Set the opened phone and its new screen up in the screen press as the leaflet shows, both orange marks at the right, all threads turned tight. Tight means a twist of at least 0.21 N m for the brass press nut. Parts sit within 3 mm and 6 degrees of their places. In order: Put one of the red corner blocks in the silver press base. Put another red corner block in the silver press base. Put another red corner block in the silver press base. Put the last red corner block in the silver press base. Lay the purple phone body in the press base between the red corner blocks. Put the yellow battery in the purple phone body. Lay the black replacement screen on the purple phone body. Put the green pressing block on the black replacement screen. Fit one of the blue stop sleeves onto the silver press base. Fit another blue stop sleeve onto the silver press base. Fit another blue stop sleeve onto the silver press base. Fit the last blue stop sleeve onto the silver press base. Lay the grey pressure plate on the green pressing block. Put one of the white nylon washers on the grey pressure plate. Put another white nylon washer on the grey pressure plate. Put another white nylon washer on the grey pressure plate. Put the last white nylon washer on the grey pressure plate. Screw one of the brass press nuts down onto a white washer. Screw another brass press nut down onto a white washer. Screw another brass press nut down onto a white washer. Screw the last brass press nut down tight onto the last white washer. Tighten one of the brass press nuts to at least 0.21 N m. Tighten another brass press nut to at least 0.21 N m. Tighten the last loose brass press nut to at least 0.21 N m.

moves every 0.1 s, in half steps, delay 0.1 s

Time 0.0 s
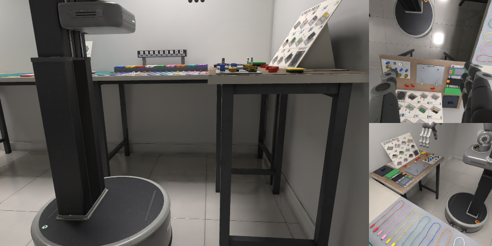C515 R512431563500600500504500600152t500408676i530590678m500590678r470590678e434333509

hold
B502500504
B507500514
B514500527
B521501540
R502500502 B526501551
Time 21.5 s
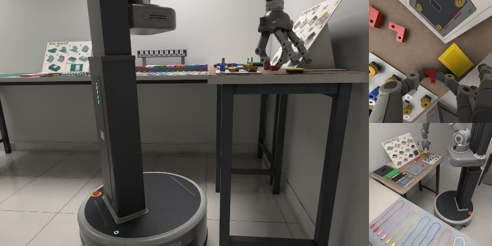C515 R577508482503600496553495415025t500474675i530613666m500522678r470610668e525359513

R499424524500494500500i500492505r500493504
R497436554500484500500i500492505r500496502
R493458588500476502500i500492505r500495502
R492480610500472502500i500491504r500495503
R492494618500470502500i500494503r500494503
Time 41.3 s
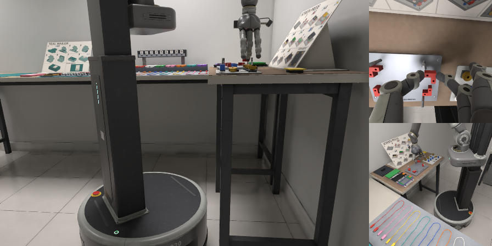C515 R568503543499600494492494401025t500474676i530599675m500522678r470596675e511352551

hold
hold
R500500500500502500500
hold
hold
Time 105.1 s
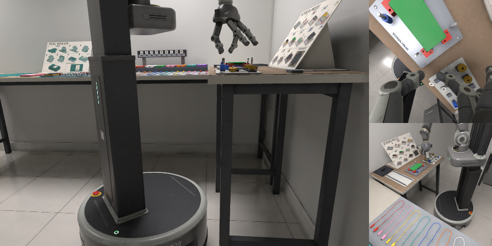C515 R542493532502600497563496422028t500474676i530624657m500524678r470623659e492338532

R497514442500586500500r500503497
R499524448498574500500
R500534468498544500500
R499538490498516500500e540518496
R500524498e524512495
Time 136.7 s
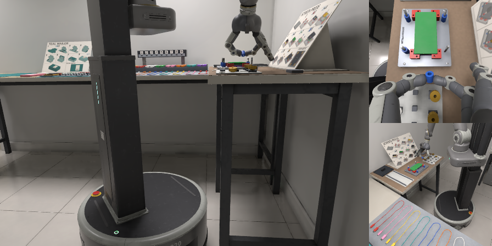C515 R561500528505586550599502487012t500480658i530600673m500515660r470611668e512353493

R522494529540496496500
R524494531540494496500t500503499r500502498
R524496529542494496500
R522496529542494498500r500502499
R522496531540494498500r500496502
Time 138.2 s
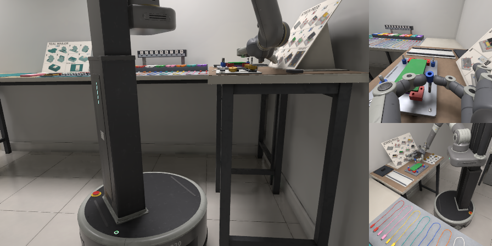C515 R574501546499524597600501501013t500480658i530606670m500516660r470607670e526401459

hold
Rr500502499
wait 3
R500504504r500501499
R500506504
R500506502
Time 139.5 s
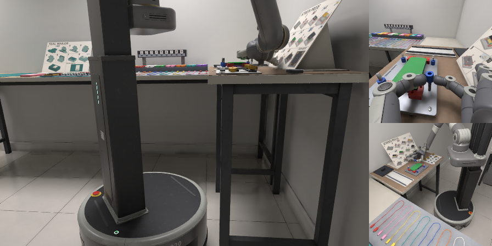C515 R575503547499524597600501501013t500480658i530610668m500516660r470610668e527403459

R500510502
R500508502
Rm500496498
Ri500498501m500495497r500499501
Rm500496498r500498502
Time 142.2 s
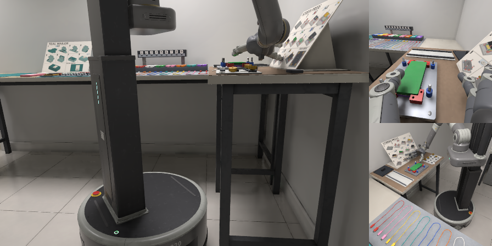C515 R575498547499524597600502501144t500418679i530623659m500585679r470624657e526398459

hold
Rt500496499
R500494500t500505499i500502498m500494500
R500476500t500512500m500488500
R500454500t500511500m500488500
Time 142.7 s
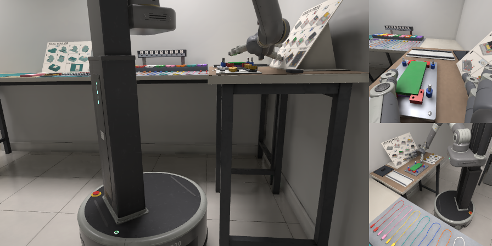C515 R575498547499524597600502501152t500409676i530623659m500589678r470624657e526398459

R500432500t500510499m500489499
R500418502500498500500t500508500m500489500
R502412508498496500500t500507500m500489500
R503412518494492500500t500506500m500488500
R506416538488484499500t500507499m500488500
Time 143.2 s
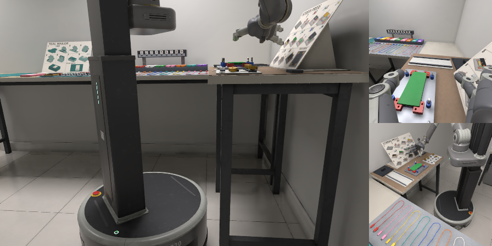C515 R575479548498525597600501502121t500425676i530622659m500569678r470624657e520382463

R509424563480476499500t500507499m500488500
R513442589468466496500t500508499m500488500
R514460605462460492500t500508500m500488500
R516478611462460490500t500509500m500488500e535478602
R514490607463460486500t500510500m500488500
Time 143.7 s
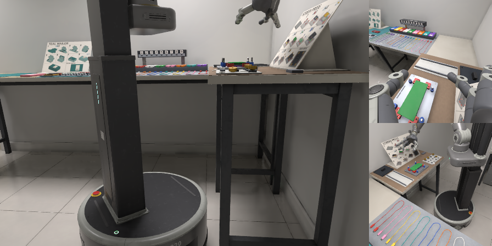C515 R577461567475548584596502527093t500435676i530622659m500551678r470624657e522364487

R514494605465460482500t500510500m500495500
R512494607467460480500t500510500m500495500
R512496607467460478500t500509500
R514498605469460474500t500512500
R520496605472458470500t500502500
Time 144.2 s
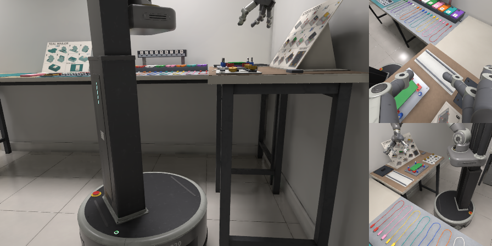C515 R580460595459577549579503562069t500448676i530622659m500540678r470624657e531364517

R535498598472456464500t500502500i500501499m500494499r500497502
R553498585474454461500t500505500i500503497m500499500r500501500
R579498562476452459500t500505500i500503497r500501499
R598500535480454459500t500505500
R610502508486460463500t500501500i500503497m500499500
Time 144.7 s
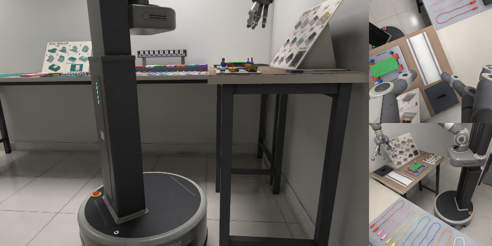C515 R593460619475596511546501589058t500456676i530622660m500537678r470624657e535376550

R615506486492466468500t500503500i500505496m500501500
R611518478494470470500
R601534477495474474500t500502500i500503497
R583552480497478478500
R565566482499482482500
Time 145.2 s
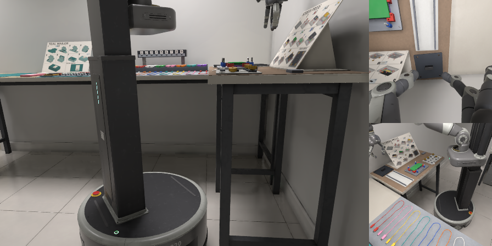C515 R623463618503600499516501599056t500459676i530625657m500538678r470624657e540394563

R545574484501488488500
R529578490500494494500
R514578495500496496500
R506574496
R502570496
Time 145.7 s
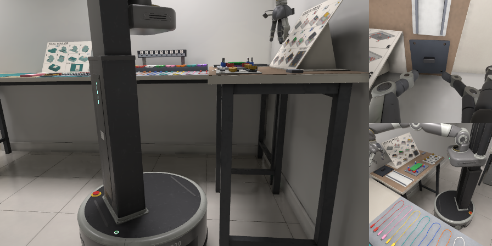C515 R634483616512599499506501600056t500459676i530625657m500538678r470624657e543403562

R502568498
R502558498
R500542498
R500520498
hold
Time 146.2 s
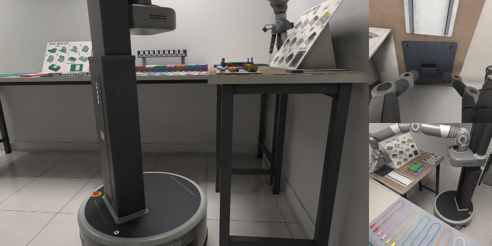C515 R634499615512599499506501600056t500459676i530625657m500538678r470624657e545410562

hold
hold
hold
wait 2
R504514496500498500500
R508530492502496500500
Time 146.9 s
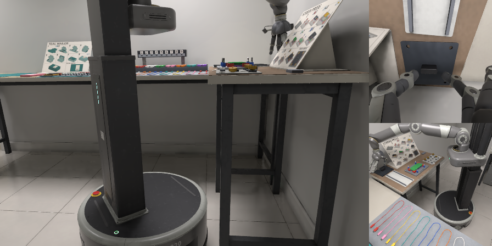C515 R634500615513599499505500600056t500459676i530625657m500538678r470624657e545410562

R508538494
R504534498500498500500
R500520502
hold
hold
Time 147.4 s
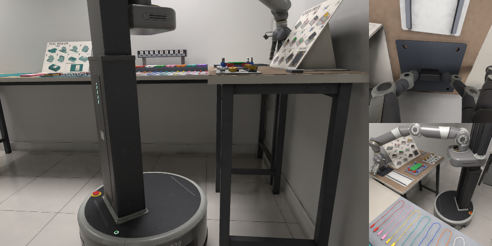C515 R635508615512599500503500600056t500459676i530625657m500538678r470624657e546416562

hold
Rt500504500m500496500
Rt500505500m500495500
Rt500505500m500495500
Rt500506500m500495500
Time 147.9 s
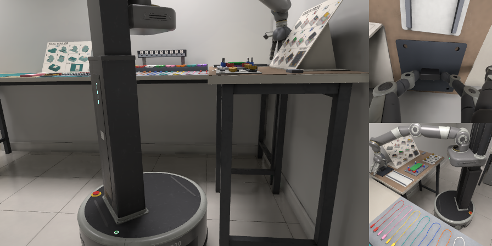C515 R635508614512599500503500600050t500462676i530625657m500535678r470624657e546416562

Rt500506500m500495500
Rt500500499m500495500
Rt500508498i500497502m500489497r500498502
Rt500516495i500493506m500477492r500494505
R498498500t500523493i500493506m500468488r500493506
R496482500i500492506m500469488r500492506
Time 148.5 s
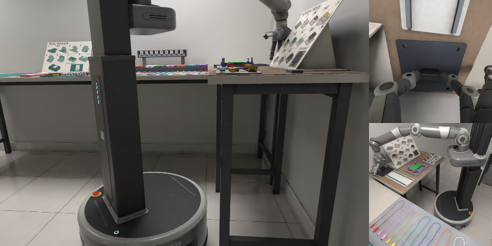C515 R635508614512599500503500600043t500465676i530622659m500531678r470622659e546416562

R490464503t500523493i500492506m500468488r500492506
R467456510i500492506r500492506e495436482
R441460517t500522493i500492505r500492505
R425470520500502500500i500492505r500492505
R417478522i500492505r500492505
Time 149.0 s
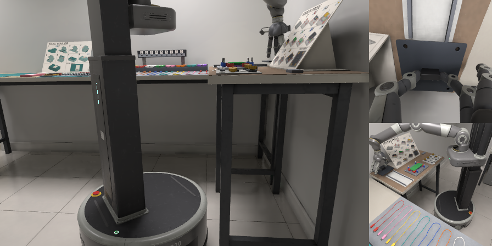C515 R628501617513599500503500600042t500466676i530610668m500530678r470610668e545403559

R415484519i500492505r500492505
R413486515i500492504r500492504
R414486503r500493503
R414484489500502502500i500496502r500495502
R419482472i500497501r500496502
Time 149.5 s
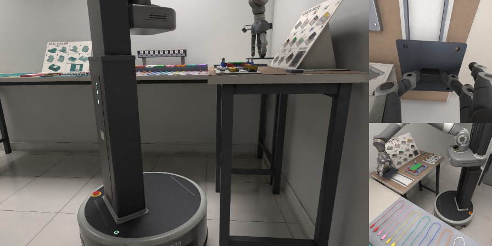C515 R605498621513599500504500600042t500466676i530598675m500530678r470598675e537382556

R424482458
R435484444500502502500
R443484435
R450484427e473452450
R454484423500502502500
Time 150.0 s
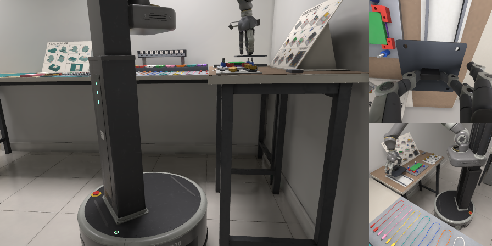C515 R585494608513599500506499600042t500466676i530595676m500530678r470594676e527364547

R458486424
R458486424
R458484424498502502500
R458484424
R458486426
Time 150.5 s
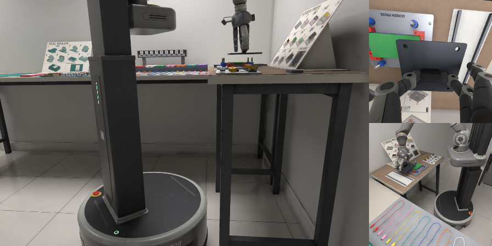C515 R573490587512599500507499600042t500466676i530595676m500530678r470594677e517352535

R460488426
R462492428500502500500
R462496432
R471506448498502502500
R484518471
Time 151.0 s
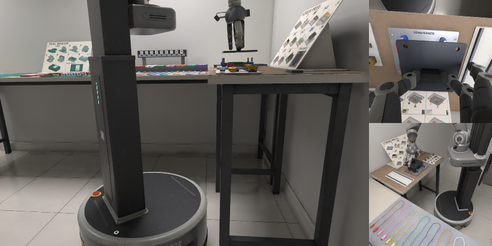C515 R562489567513599500508499600042t500466676i530595676m500530678r470594677e505344526

R495516488
hold
R498496500
hold
hold
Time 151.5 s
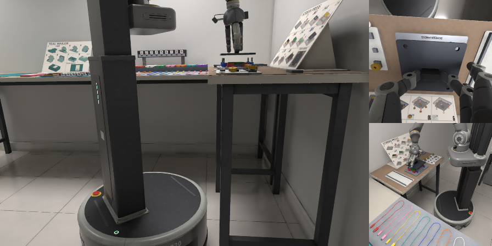C515 R559492563512599499509500600042t500466676i530595676m500530678r470594677e506344525

R500498500
hold
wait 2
R500500500
R500504500502500498500
R500508500
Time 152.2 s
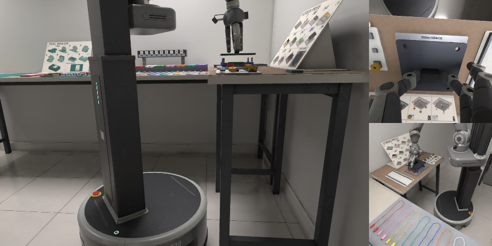C515 R559492563512599499509500600042t500466676i530595676m500530678r470594677e506344525

R500508498
R500506500
R500506500
R498506500
R498506498
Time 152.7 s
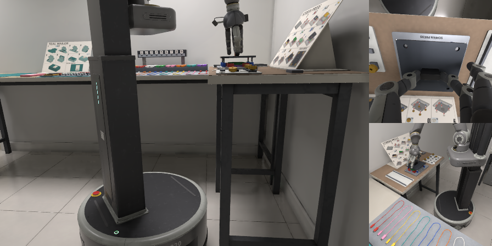C515 R560495563513599500509499600042t500466676i530595676m500530678r470594677e508345526

R500506498
R500506500
R498506502
R498506502
R500506500
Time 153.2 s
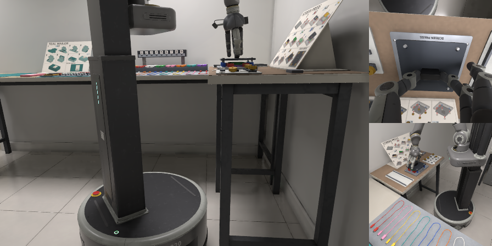C515 R560498563513599500509499600042t500466676i530595676m500530678r470594677e510346527

R500506498
R500506498
hold
hold
hold
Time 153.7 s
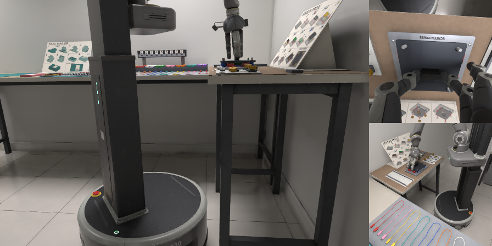C515 R560500562513599500509499600042t500466676i530595676m500531678r470594677e511347528

R498500500t500515496m500477492
R498498500t500504499m500493498
R498496500t500499500m500501500
R500492500t500498500m500502500
R500482500t500497500m500503500
R500470500t500496500i500502499m500504500r500502499
R500454500t500494500i500515492m500505500r500515492
